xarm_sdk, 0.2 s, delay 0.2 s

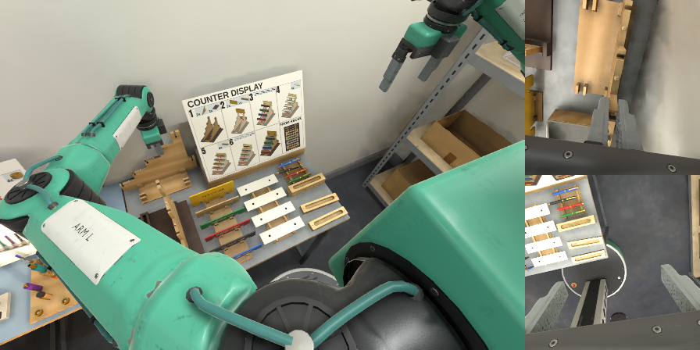R 437 -245 1254, 0 0 -100, 0 -100 0, 110. L 715 364 941, -1 0 -100, 100 5 -1, 9. Base. Camera 120 272 1580, 49 -25 -83, -39 -92 5
right.set_servo_cartesian([437.1, -244.6, 1254.5, -180.0, 0.1, 0.0])
right.set_gripper_position(850)
left.set_servo_cartesian([714.5, 363.9, 941.2, -179.6, -0.1, 93.1])
left.set_gripper_position(68)
base.move(0.0, 0.0, 0.0)

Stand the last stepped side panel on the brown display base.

right.set_servo_cartesian([437.2, -244.7, 1254.4, -180.0, 0.1, 0.0])
left.set_servo_cartesian([714.1, 364.0, 967.1, -179.6, -0.1, 93.6])
left.set_gripper_position(0)
base.move(0.1, 0.0, 0.0)
